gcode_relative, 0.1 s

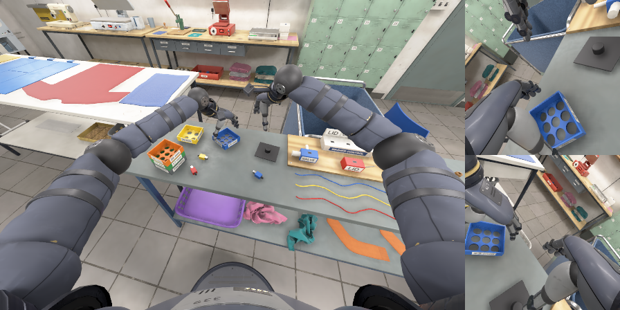R 652 -115 1014, 0 -1 -100, 98 19 0, 96, tips 15 -12 123, 21 106 124, 4 106 125, -13 107 122, -28 104 102. L 681 28 923, 0 0 -100, -66 75 0, 96, tips 16 18 120, 21 -110 121, 4 -111 123, -13 -112 119, -28 -109 99. Camera 128 0 1387, 66 0 -75, 0 -100 0

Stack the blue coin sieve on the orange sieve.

T2 G91 G1 X0.9 Y-0.2 Z-8.6 A0.0 B0.3 C0.2 S96.0
T2 M100 (thumb) 0.0 -1.7 0.3
T2 M100 (index) 0.0 1.5 1.0
T2 M100 (middle) 0.0 1.5 1.5
T2 M100 (ring) 0.0 2.0 1.0
T2 M100 (little) 0.4 2.9 2.2
